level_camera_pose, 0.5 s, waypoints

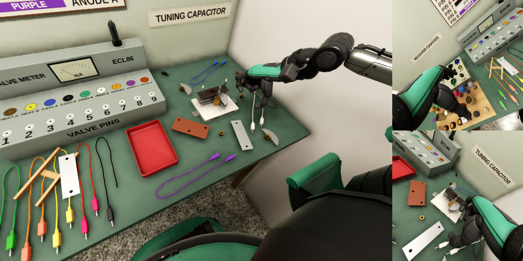R 183 340 369, -6 100 -2, -62 -2 79, 37, tips 16 9 119, 16 79 109, 6 44 75, -10 40 66, -22 39 60. L -454 188 -25, 0 100 0, 46 0 -89, 96, tips 15 12 123, 21 -106 124, 4 -106 125, -13 -107 122, -28 -104 102. Base. Head -28 47. Camera 1260, 6 81 58, 100 -7 0
R546585342494600498438498579037t500500500i500500500m500500500r500500500l500500500 L387547244500600500546500411096t500500500i500500500m500500500r500500500l500500500 B500500500 E500500

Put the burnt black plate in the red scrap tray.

R523585360490599494452500588030t499505491i500497498
